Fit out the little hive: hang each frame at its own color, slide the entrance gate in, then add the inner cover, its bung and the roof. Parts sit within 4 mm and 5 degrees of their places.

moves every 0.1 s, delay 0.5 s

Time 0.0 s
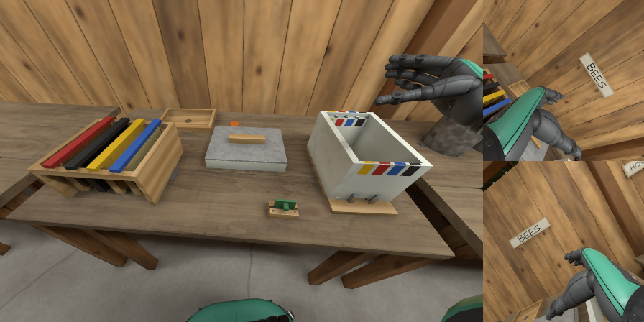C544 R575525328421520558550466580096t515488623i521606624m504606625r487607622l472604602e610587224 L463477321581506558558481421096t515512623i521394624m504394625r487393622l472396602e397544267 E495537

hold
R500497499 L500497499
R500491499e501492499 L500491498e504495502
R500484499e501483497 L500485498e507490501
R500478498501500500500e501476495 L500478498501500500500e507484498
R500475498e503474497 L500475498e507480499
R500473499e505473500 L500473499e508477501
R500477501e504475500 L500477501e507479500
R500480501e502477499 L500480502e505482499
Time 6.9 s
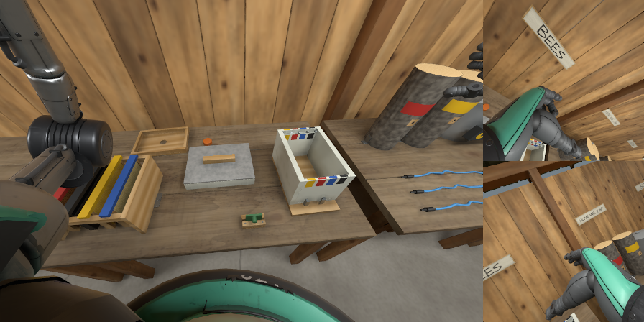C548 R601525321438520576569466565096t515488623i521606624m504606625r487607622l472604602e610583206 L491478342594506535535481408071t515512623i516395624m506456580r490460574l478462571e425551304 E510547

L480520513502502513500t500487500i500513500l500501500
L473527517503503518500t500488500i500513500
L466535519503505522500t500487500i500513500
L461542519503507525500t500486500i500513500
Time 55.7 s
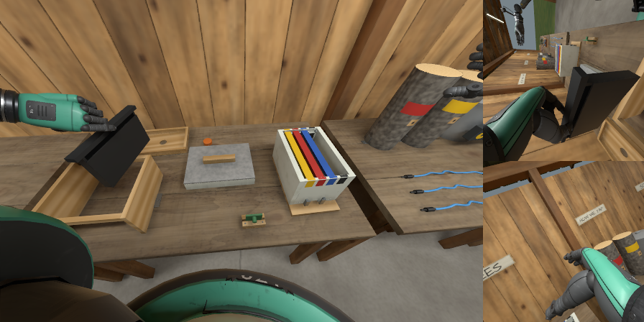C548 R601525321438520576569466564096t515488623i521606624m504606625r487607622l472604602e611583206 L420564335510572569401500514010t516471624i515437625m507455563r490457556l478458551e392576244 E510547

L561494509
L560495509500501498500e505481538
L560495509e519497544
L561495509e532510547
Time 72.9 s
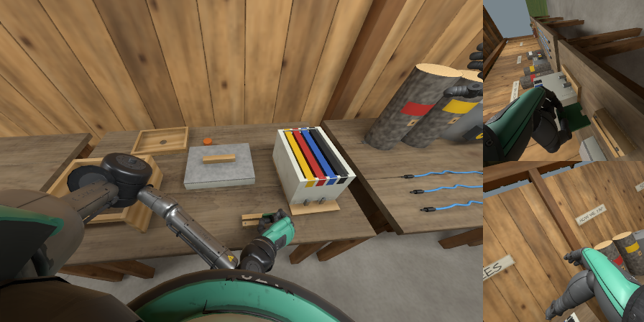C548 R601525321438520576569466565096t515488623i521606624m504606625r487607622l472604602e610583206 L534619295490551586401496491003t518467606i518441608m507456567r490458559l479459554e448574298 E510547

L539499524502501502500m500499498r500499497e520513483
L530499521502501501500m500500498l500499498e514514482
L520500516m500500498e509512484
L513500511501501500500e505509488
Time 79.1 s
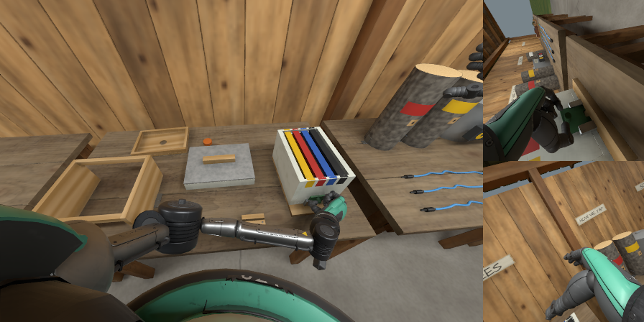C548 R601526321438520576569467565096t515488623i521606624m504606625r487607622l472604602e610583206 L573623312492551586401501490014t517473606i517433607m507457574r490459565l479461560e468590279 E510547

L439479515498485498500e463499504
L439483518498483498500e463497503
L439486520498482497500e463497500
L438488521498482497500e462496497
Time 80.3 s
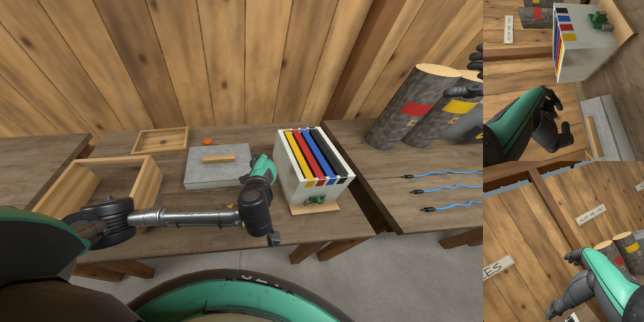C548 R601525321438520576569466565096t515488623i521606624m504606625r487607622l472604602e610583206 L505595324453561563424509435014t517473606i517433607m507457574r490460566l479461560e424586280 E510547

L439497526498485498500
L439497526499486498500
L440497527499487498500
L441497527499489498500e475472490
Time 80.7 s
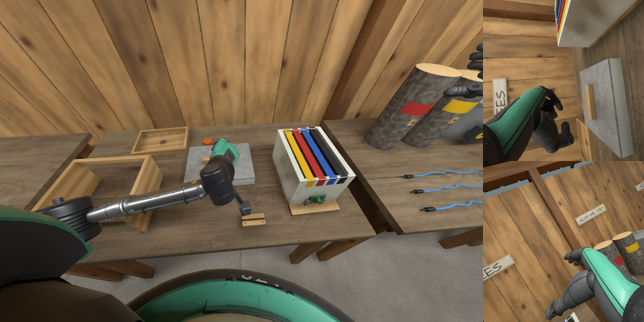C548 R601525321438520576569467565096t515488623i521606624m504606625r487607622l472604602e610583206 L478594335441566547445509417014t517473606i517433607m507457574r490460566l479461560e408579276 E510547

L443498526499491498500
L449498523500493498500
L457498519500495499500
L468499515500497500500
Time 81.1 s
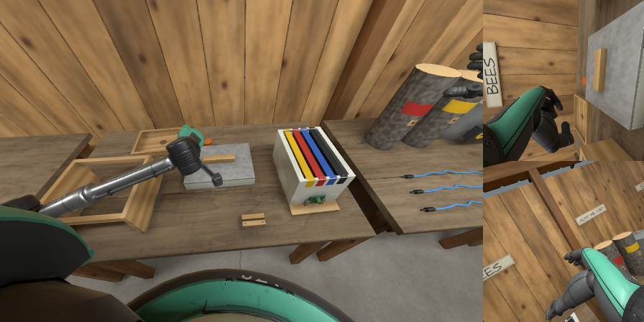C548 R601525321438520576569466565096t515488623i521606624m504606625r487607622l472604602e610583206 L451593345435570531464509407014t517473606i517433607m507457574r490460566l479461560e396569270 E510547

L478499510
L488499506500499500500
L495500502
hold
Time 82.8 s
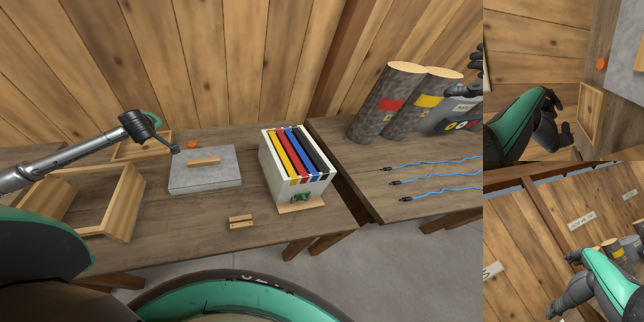C548 R601525321438520576569466564096t515488623i521606624m504606625r487607622l472604602e611583206 L419593360434572520479508402014t517473606i517433607m507457574r490460566l479461560e387556265 E510547

hold
hold
hold
hold
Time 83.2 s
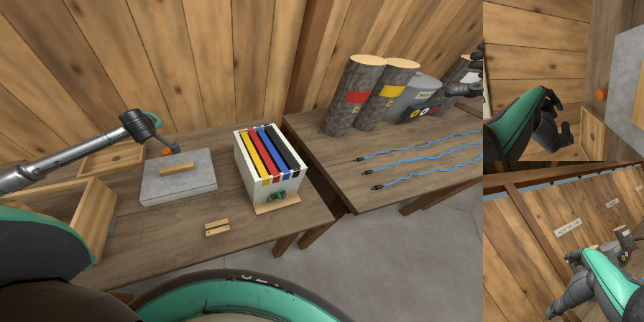C548 R601526321438520576569467565096t515488623i521606624m504606625r487607622l472604602e609583206 L419592360433572520479507402014t517473606i517433607m507457574r490460566l479461560e385556265 E510547

hold
hold
hold
hold
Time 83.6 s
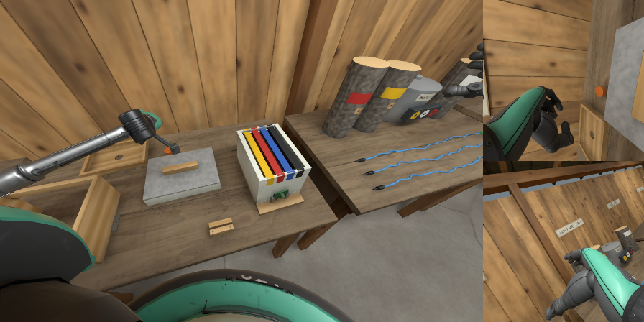C548 R601525321438520576569466565096t515488623i521606624m504606625r487607622l472604602e611583206 L419592360434572520479508402014t517473606i517433607m507457574r490460566l479461560e387556265 E510547

R502506501e501504499 L502505500e501508499
R502514501e501511499 L501513500e502520499
R500521501e501519499 L500521500e503529499
R499525500e499523498 L499525501e503532499
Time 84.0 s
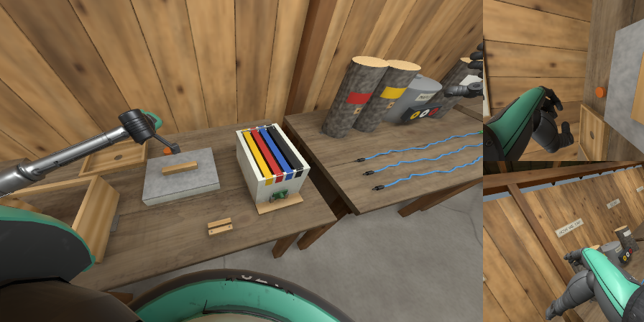C548 R601525321438520576569466565096t515488623i521606624m504606625r487607622l472604602e611583206 L419592360434572520479508402014t517473606i517433607m507457574r490460566l479461560e387556265 E510547

R499525500e499523499 L500526501e502531499
R500523500e500522500 L500523500e502529499
R500520500500500500500e500522501 L501520500e501528499
R500518500e500521502 L501518500e502527500
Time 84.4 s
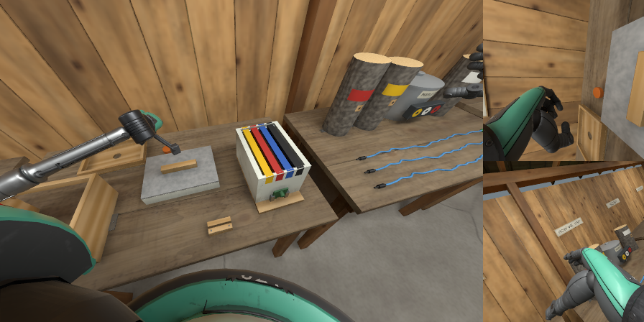C549 R601526321438520576569467565096t515488623i521606624m504606625r487607622l472604602e610581205 L419593359434572520479507402014t517473606i517433607m507457574r490460566l479461560e386557264 E510547

R500515499e501519503 L500515500e502526500
R500509499e503516504 L499509499e501523499
R500502499 Le502515499
hold
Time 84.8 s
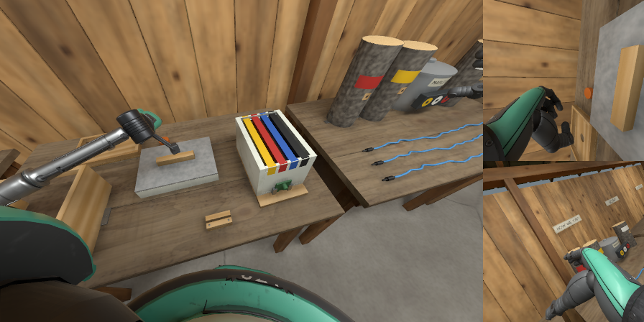C550 R601526318438520576569467565096t515488623i521606624m504606625r487607622l472604602e609582202 L419594356434572519479507402014t517473606i517433607m507457574r490460566l479461560e387561261 E510547

hold
hold
hold
Lt500501502i500498502m500500501
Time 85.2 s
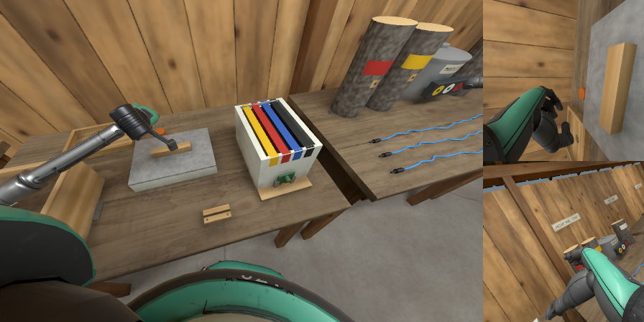C551 R601523316438520576569467565096t515488623i521606624m504606625r487607622l472604602e610581201 L418590354434572519480507402014t517473606i517433607m507457574r490460566l479461560e388563258 E510547

Lt500510510i499486506m499497511r500500504l500500501
Lt500530515i500463508m498477533r498493526l501501512
Lt498549506i502451501m497439538r495461547l497482539
Lt497550491i505456493m499426523r498426539l493441540
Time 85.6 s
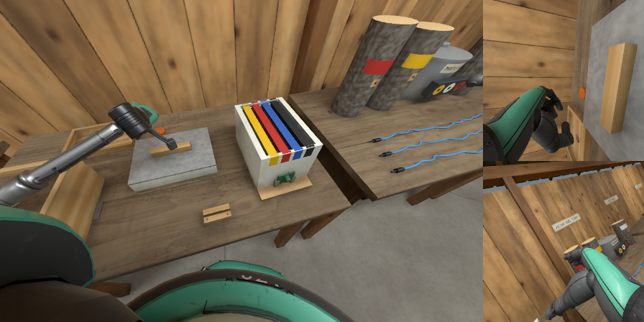C551 R600523316438520576569467565096t515488623i521606624m504606625r487607622l472604602e610581201 L418590354434572519480508402014t517473606i517433607m507457574r490460566l479461560e388563258 E510547

Lt497533486i504474491m500437500r499424513l489419513
Lt499515490r500452493l492435486
Lm500488494r501480492l498469479
Lt501502497r500489494
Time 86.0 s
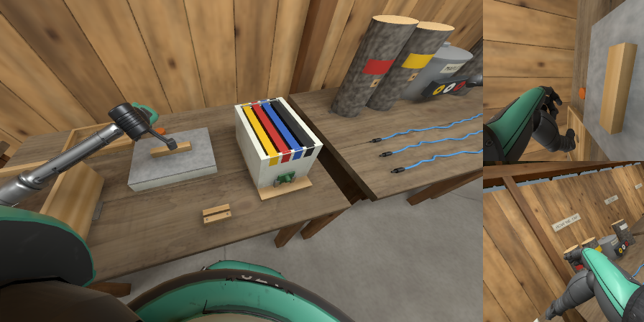C551 R600523316438520576569467565096t515488623i521606624m504606625r487607622l472604602e610581201 L418590354434572519480508402073t517503621i517397616m504433609r489452595l479461577e388563258 E510547

L498500502t500494505i500505504m500506505r500502503l503509508
L493500506500499500500t500488509i500510509m500511510r500510509l502512511
L485500512500497500500t500488509i500511510m500511510r500512509l501507506
L477501519499495499500t500490506i500512509m500512509r500510507l500502502
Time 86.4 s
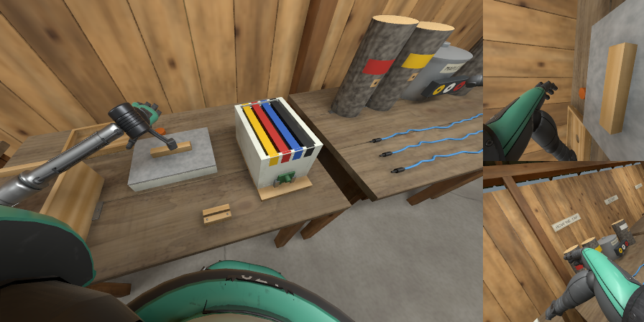C551 R600523316438520576569467565096t515488623i521606624m504606625r487607622l472604602e610581201 L418590354434572519480507402096t515536608i521371607m504371609r488376608l468379588e388563258 E510547

L469503524499493498500i500508505m500506504
L460506528499490498500i500506503m500505503
L452509529499487498500t500497502m500502501
L447512527499485497500t500502500i500503501m500503501
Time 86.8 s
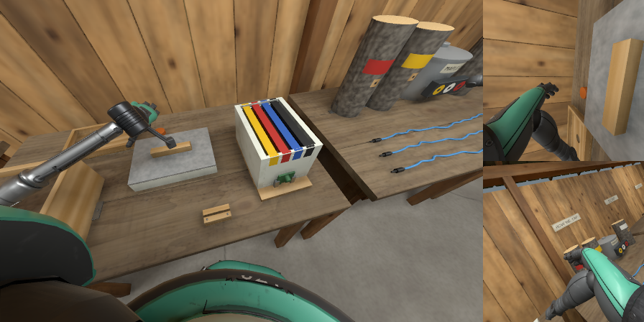C551 R600523316438520576569467565096t515488623i521606624m504606625r487607622l472604602e610581201 L415590357433572518482507402096t515526615i521379615m504380617r488381615l472391599e388564259 E510547

L443514522499484497500t500506497i500501500m500501500
L441515517499484497500t500499501
L441516512499485498500i500499500
L444515507499487498500t502495502
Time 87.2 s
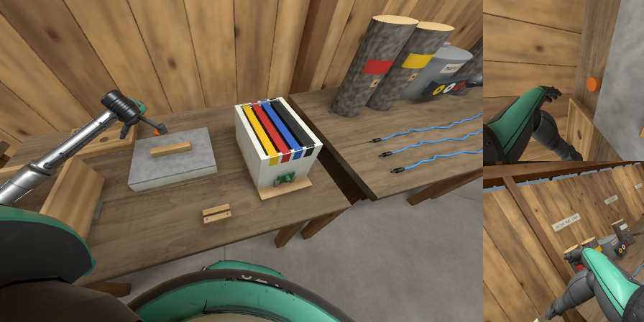C551 R601523316438520576569467565096t515488623i521606624m504606625r487607622l472604602e610581201 L398593368434575506496505400096t515520619i521388621m504387622r488387618l472390598e392566265 E510547

L449513502499490498500t500498500
L456508499500493499500
L467505498500496500500
L477502498500498501500
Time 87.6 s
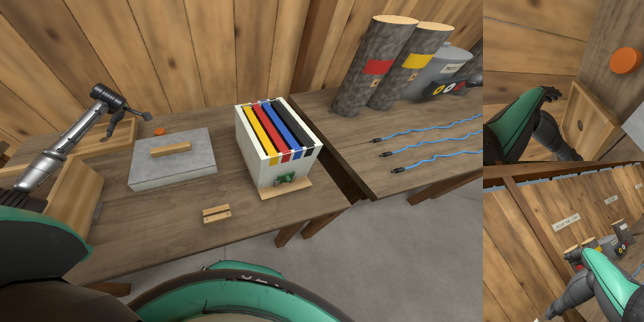C551 R601523316438520576569467565096t515488623i521606624m504606625r487607622l472604602e610581201 L377599375437577491517502402096t515522619i521389621m504388622r488387618l472390598e396567271 E510547

L486501498
hold
hold
L500499500
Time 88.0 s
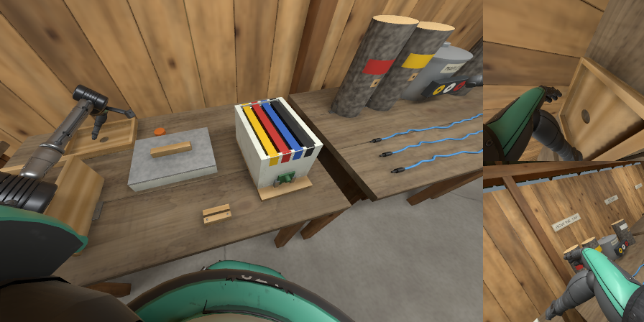C551 R601523316438520576569467565096t515488623i521606624m504606625r487607622l472604602e610581201 L356604376442579480531499405096t515518620i521388621m504388622r488387618l472390598e400565278 E510547

hold
hold
hold
hold
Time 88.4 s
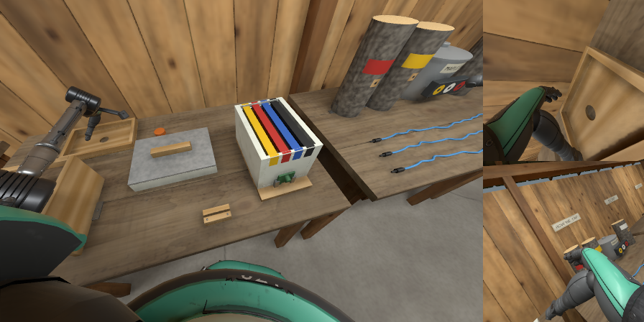C551 R600523316438520576569467565096t515488623i521606624m504606625r487607622l472604602e610581201 L352604375441578480532500405096t515518619i521388621m504388622r488387618l472390598e400564278 E510547

L501507501
L503516501501500499500
L504524501
L502527501
L501524501
L501517500t500503498i500497498m500497498r500498498l500497498
L500509500t500507496i500491494m500491494r500492494l500494495
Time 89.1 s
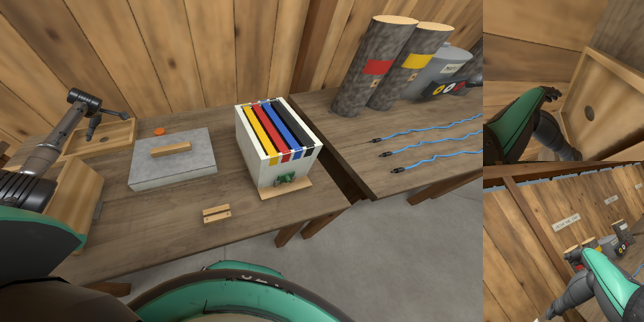C551 R600523316438520576569467565096t515488623i521606624m504606625r487607622l472604602e610581201 L352606376441579480532500405096t515518619i521388621m504388622r488387618l472390598e400564278 E510547

L500503499t501513492i500486490m500486490r500488491l499490491
Lt499512491i500488490m500488490r500490493
Lt497510492m500489492r500492494l499495494
Lt499513489i500492494m500489493l499496495
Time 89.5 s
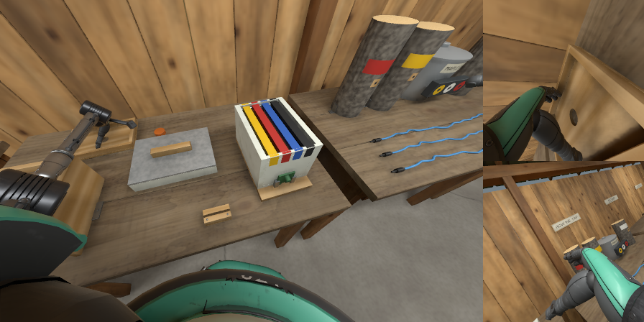C551 R600523316438520576569467565096t515488623i521606624m504606625r487607622l472604602e610581201 L353618376442579481532500405096t515519619i521388621m504387622r488386618l472389598e403568279 E510547

Lt499515487i500491494m500488493
Lt500518486i500490494m500487494
Lt499520484i499489493m500486493
Lt500522483i499488493m499484493
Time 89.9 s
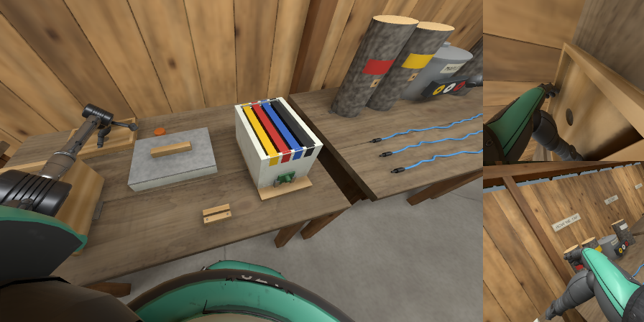C551 R600523316438520576569467565096t515488623i521606624m504606625r487607622l472604602e610581201 L353619376442579481532500405096t516523617i521379613m504380614r488375609l471380590e403568279 E510547

Lt500524480i499487491m499483492
Lt500526479i499486491m499482492
Lt500528476i498485490m499481491
Lt500530474i498484489m499480490
Lt500532472i498484488m499479489
L501497500t501534469i498483487m499478488
L501491500498500501500i498482486m499477487
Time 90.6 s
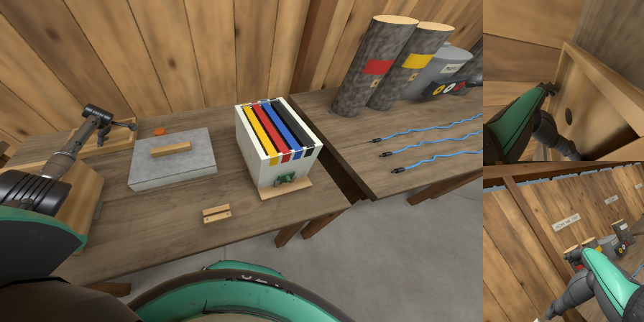C551 R600523316438520576569467565096t515488623i521606624m504606625r487607622l472604602e610581201 L353619376442579481532500405096t515521616i521378612m504378612r488371607l470379588e403568279 E510547

L502483500496500502500t502534469i498481485m499475486
L505472500497502502500i498480485m499474486
L510462499498505502500t503534469i498479484m499473485e485491491
L515453497499508501500i498479483m499473484
L521448496499510500500t503536468m499474483
L529448495500511500500i498480482m499474483
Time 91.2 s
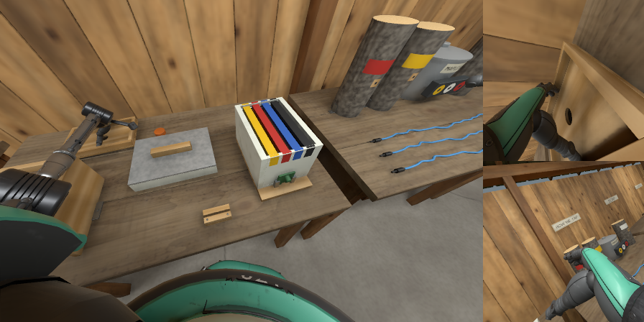C551 R601523316438520576569467565096t515488623i521606624m504606625r487607622l472604602e610581201 L354615376441578479532498405096t514521616i521378612m504378612r488371607l470379588e403567280 E510547

L537453494500512500500t503536467i498480481m499473482
L544459493500513500500t503537467i498479481
L549465492499514499500m499473481
L553471491499515499500t503537466i498479481m499472480
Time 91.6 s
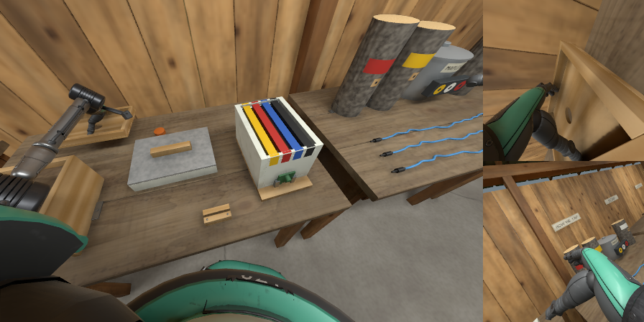C551 R600523316438520576569467565096t515488623i521606624m504606625r487607622l472604602e610581201 L360597375437576484521497402096t516519618i521375612m504376613r488371607l470379588e396562274 E510547

L555476490500515500500
L557481490500516500500
L557484491499516499500t503538465i498479481m499472480
L558487490499516499500
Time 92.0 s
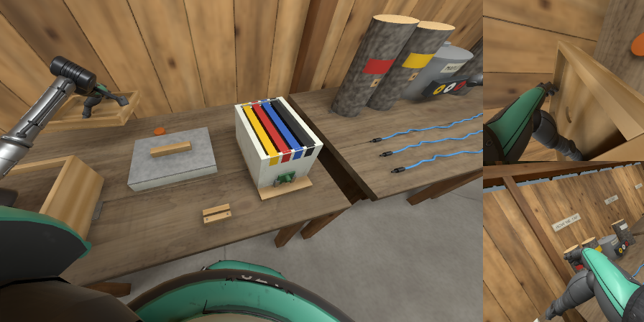C551 R600523316438520576569467565096t515488623i521606624m504606625r487607622l472604602e610581201 L377579373435576497501497400096t517518618i521375610m504375612r488371607l470379588e391559269 E510547

L559489490500517499500i498479480m499472479
L559492490500517499500i498479480
L558493490500517500500t503539464
L559495490500518500500
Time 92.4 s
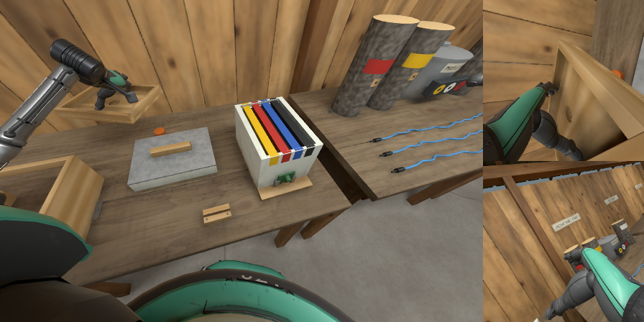C551 R600523316438520576569467565096t515488623i521606624m504606625r487607622l472604602e610581201 L401570369436576512478497403096t517517619i521374610m504375612r488371607l470379588e390558268 E510547

L559496490500518499500
L558497490499517499500t504539464m499472479
L558498490500516499500
L558499490500516499500
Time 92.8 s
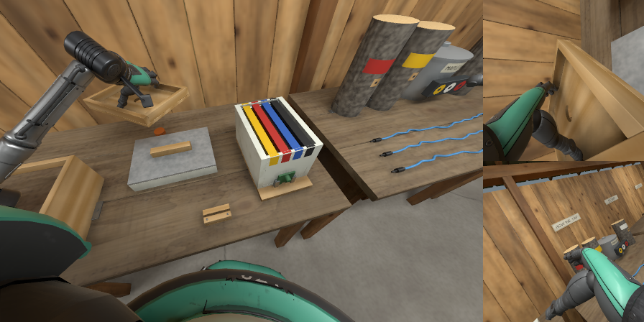C551 R600523316438520576569467565096t515488623i521606624m504606625r487607622l472604602e610581201 L423567366440576526457497410096t517516619i521373609m504374611r488371607l470379588e392560270 E510547

L557500491500516499500i498479481
L557500491500516500500t504540464
L558501490500515500500i498480481
L558501490500514499500
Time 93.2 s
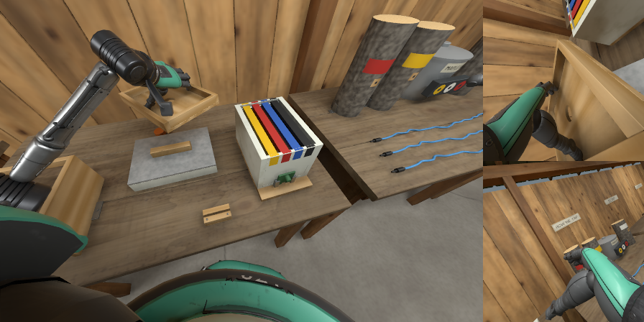C551 R600523316438520576569467565096t515488623i521606624m504606625r487607622l472604602e610581201 L452566361450576541433496426096t517516619i521373609m504373611r488371607l470378588e400565278 E510547

L557501491500513499500
L557501491500512499500
L557502491500511499500
L556502491500509499500
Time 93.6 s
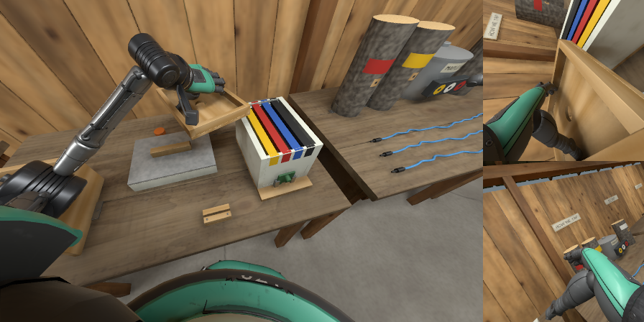C551 R600523316438520576569467565096t515488623i521606624m504606625r487607622l472604602e610581201 L474566358460576551419496442096t517515619i521372609m504373611r488371607l470378587e408568284 E510547

L555501491500507499500
L548500492500505500500m498473479
L540500494500504500500i498481481
L528500496500503499500
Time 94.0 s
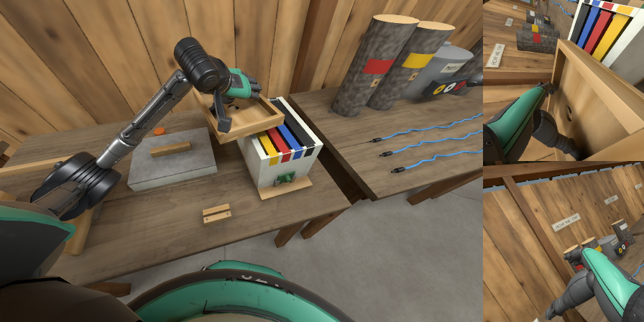C551 R600523316438520576569467565096t515488623i521606624m504606625r487607622l472604602e610581201 L499567354470576557409496458096t518515619i521372609m504373611r488371607l470378587e422570291 E510547

R499499499 L518499497t504540464
L508499498500501499500
L502499499i498481482
hold
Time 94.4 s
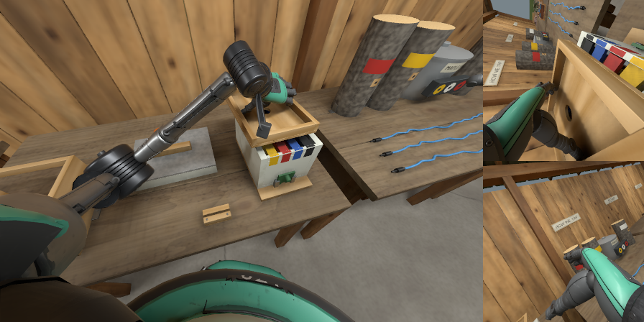C551 R600523316438520576569467565096t515488623i521606624m504606625r487607622l472604602e610581201 L524568351476576560406496467096t518515619i521372609m504373611r488371607l470378587e441570297 E510547

Li498481483
hold
hold
hold
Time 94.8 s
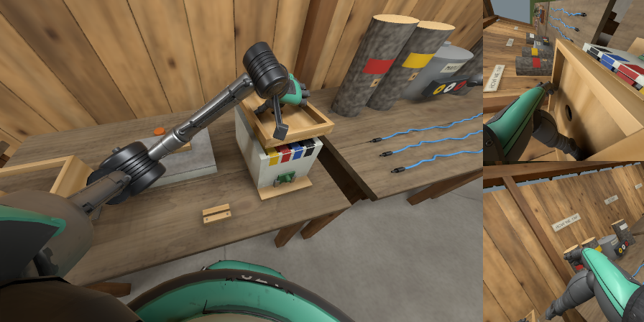C551 R600523315438520576569467565096t515488623i521606624m504606625r487607622l472604602e610581201 L529568350477577560405496469096t518515619i521372608m504373611r488371607l470378587e445570298 E510547

L499502498502500500500
L500506496503500501500m498473480
L500510495504500501500i498482483
L500511496504500501500
L499510497
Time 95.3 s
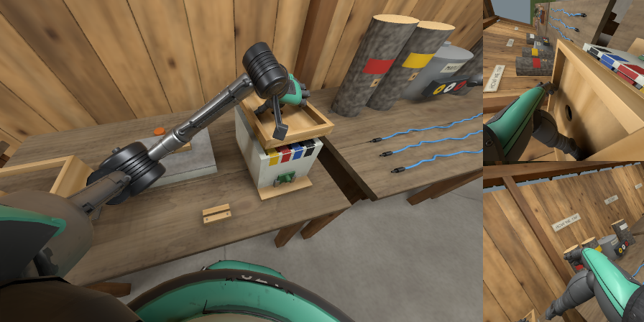C551 R600523316438520576569467565096t515488623i521606624m504606625r487607622l472604602e610581201 L529568350478577560405497469096t518515619i521372609m504373611r488371607l470378587e445570298 E510547

L500508498t501530480i499492495m499487493r500503502l501503504
Lt498514494i500506505m500503504r500508507l502508508
L500499500t496506498i500512509m500509508r500512509l502510509
Li500507505m500509508r500510508l501504504
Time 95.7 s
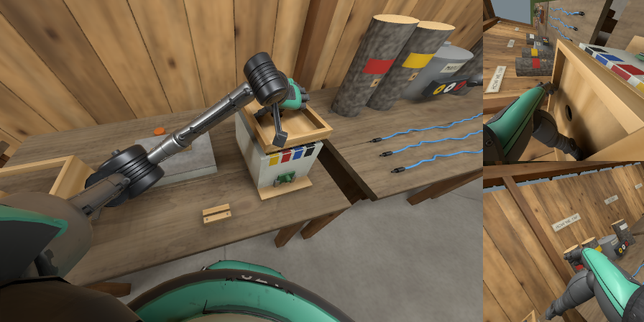C551 R600523316438520576569467565096t515488623i521606624m504606625r487607622l472604602e610581201 L529571349477574564405497469096t518515619i521372609m504373611r488371607l470378587e443572296 E510547

Lt497501500i500506505m500505504l500503502
Lt499499501i500503501m500501500l500501501
Lt500494502i500510504m500504501r500501500
Lt501482505i500515506m500509503
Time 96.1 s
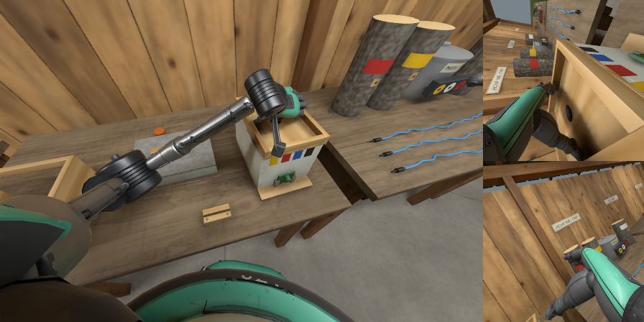C551 R600523316438520576569467565096t515488623i521606624m504606625r487607622l472604602e610581201 L529574349477573565405498469096t519519619i521376612m504377614r488377611l471383592e442573296 E510547

Lt500506497i500499500m500501501
Lt500507498
Lt499509496i501492497m500496499
L500499500t500502499i501497499
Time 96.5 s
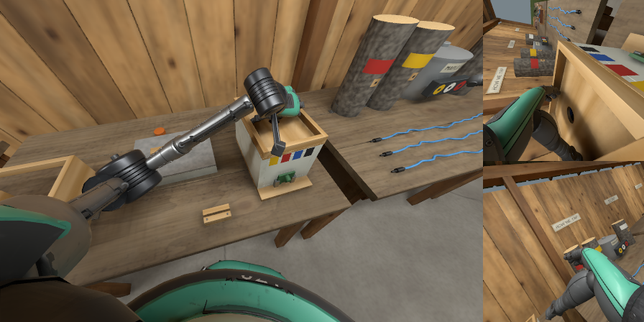C551 R600523316438520576569467565096t515488623i521606624m504606625r487607622l472604602e610581201 L529574349477573564405497469096t515520619i521385618m504383619r488385617l472387596e443573296 E510547

L500494499
L500487499i500501500
L499481500
L497478501
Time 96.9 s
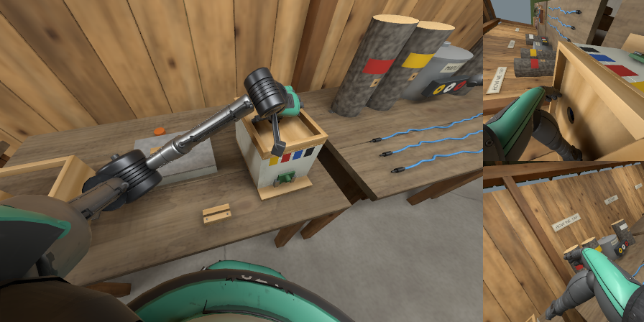C551 R600523316438520576569467565096t515488623i521606624m504606625r487607622l472604602e610581201 L529574349477573564405497469096t515519619i521388620m504386621r488385617l472387596e442573296 E510547

L494482502501500499500
L492489502501500498500
L495495501
L498498500500500499500
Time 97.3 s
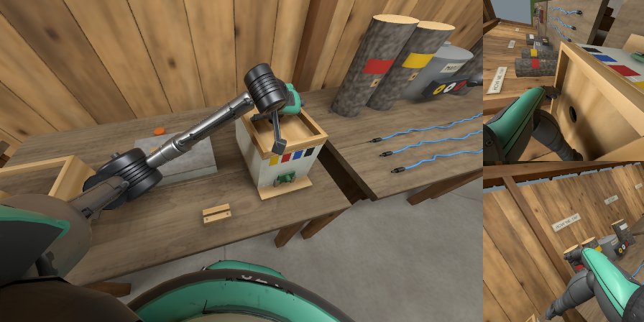C551 R600523316438520576569467565096t515488623i521606624m504606625r487607622l472604602e610581201 L529571348477573564405497469096t515521618i521385619m504385620r488385617l472387596e443572296 E510547

hold
hold
hold
Lt500499500i499501501m500507501r500501501
